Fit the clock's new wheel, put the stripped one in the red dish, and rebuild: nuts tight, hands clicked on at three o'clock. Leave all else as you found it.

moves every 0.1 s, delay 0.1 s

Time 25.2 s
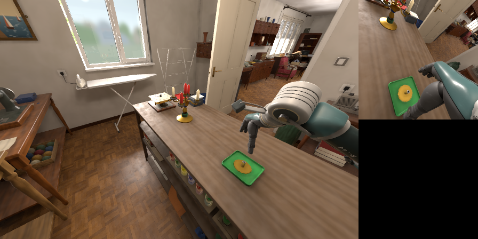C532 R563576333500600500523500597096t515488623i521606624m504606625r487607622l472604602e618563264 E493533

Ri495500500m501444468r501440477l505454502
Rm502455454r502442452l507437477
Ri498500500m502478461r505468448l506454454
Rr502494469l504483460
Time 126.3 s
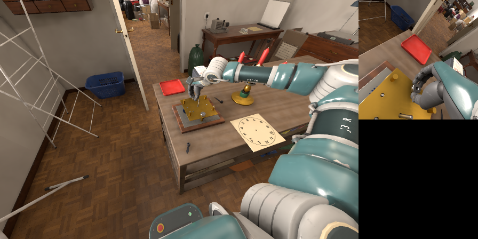C550 R520604377501600499457501590017t515530624i524562625m506562625r490543556l478542550e595539305 E480550

R499494499
R499494499
R500493498
R500489498
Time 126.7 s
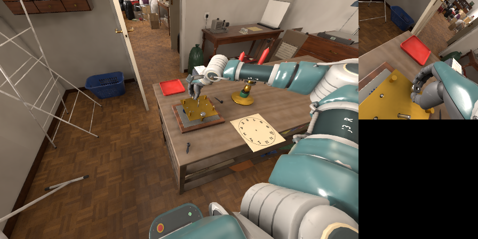C550 R520602377501600499457501590017t515530624i524562625m506562625r490543556l478542550e595538304 E480550

R500487499
R499490499e500495499
Rt501511497i499497499m500492496
hold
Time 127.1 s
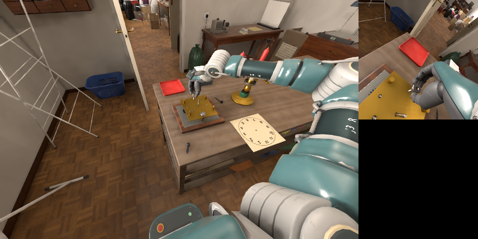C550 R520598377500600499457501590017t515530624i524562625m506562625r490543556l478542550e595537304 E480550

hold
R506492508500506500500
R513485518500511500500t500507498i499498500m500494498
R521488530501514500500l500500501
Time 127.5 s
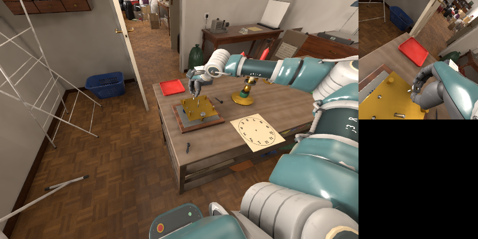C550 R521597378500600499460501592017t515530624i524562625m507562625r490543556l478542550e595537304 E480550

R527499538501515500500t500508498r500501501
R529512541500516500500
R527523538500516500500t500509498e485505514
R524531535501515499500t500511497i500497499m499493497e483507515
